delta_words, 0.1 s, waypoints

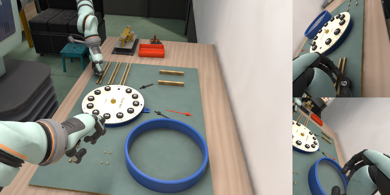R -96 348 302, 18 95 25, 55 -31 78, 17, tips 14 18 90, 14 60 92, 5 37 62. L -191 500 820, -3 100 -4, -54 1 84, 14, tips 14 -21 90, 14 -58 91, 5 -37 62. Base. Camera 520, 2 60 80, 100 -3 0

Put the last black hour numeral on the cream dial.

R right 0 close 1t499500500i500501500m500499499 L right 2 down 5 tipaway 2 tipright 2 close 5t501497500i501506500m500500500 B500500499
